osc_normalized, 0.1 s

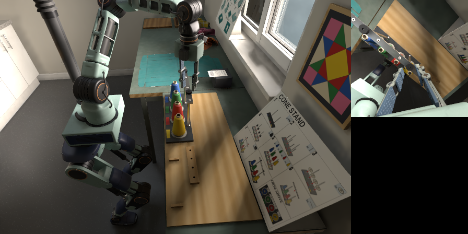R 434 2 272, 1 -1 -100, 83 -55 1, 39. Base. Camera 352 -696 727, 2 74 -67, 100 -6 -3

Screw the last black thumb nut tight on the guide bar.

[-0.061, 0.001, 0.111, 0.000, 0.000, 0.000, 0.13, 0.000, 0.000, 0.000]
